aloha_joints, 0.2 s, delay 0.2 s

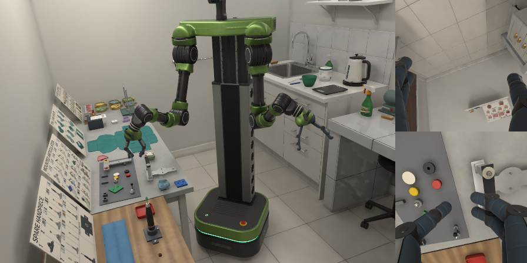R joints 4 17 103 -32 -93 -136, 578 -311 936, 0 -1 -100, -54 84 0, 26, tips 0 -22 146, 12 21 147, -12 21 146. L joints 36 -4 134 -45 -79 -108, 388 562 1030, 41 46 -79, -38 87 31, 126, tips 0 75 145, 12 -74 147, -12 -74 147. Torso joints 627. Base. Camera 1800 676 1705, -82 -41 -40, -42 91 -8
[0.632, -0.062, 2.338, -0.785, -1.383, -1.886, 1.00, 0.000, 0.075, 0.145, 0.012, -0.074, 0.147, -0.012, -0.074, 0.147, 0.062, 0.295, 1.801, -0.555, -1.626, -2.369, 0.21, 0.000, -0.022, 0.146, 0.012, 0.021, 0.147, -0.012, 0.021, 0.146, 0.627, 0.000, 0.000, 0.000]

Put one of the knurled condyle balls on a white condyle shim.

[0.631, -0.062, 2.338, -0.786, -1.383, -1.886, 1.00, 0.000, 0.075, 0.145, 0.012, -0.074, 0.147, -0.012, -0.074, 0.147, -0.008, 0.521, 1.420, -0.563, -1.515, -2.258, 0.21, 0.000, -0.022, 0.146, 0.012, 0.021, 0.147, -0.012, 0.021, 0.146, 0.627, 0.000, 0.000, 0.000]
